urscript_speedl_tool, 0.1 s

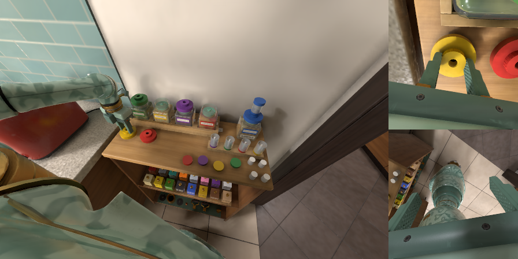R 404 139 -38, 1 100 0, 55 -1 -83, 110. L -305 432 391, -1 100 0, 92 0 -40, 36. Base. Head 27 48. Camera 463, 0 74 67, 100 0 0

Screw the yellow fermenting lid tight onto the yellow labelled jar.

speedl(in_tool([0.000, 0.000, 0.000, 0.00, 0.00, 0.00]), a=5) # right
rq_move(0) # right
speedl(in_tool([0.003, 0.000, -0.015, 0.00, -0.01, -0.08]), a=5) # left
rq_move(184) # left
set_base([0.000, 0.000, 0.00])
set_head([0.00, 0.00])
